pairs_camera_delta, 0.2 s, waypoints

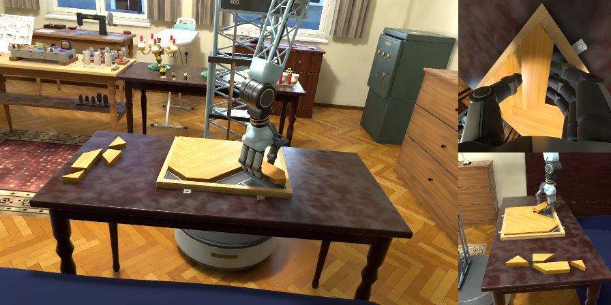R 118 45 1177, 13 79 61, -72 49 -49, 47, tips 0 -35 175, 30 35 178, 0 35 178, -30 35 178. Camera 612, 8 -90 -43

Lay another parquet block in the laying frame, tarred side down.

position x=-1 y=+12 z=+8 rotation rx=+0.0 ry=+0.1 rz=-0.2 grip=-15 thumb thumb_x=+0 thumb_y=+9 thumb_z=-2 index index_x=+0 index_y=-7 index_z=-1 middle middle_x=+0 middle_y=-5 middle_z=-1 ring ring_x=+0 ring_y=-5 ring_z=-1
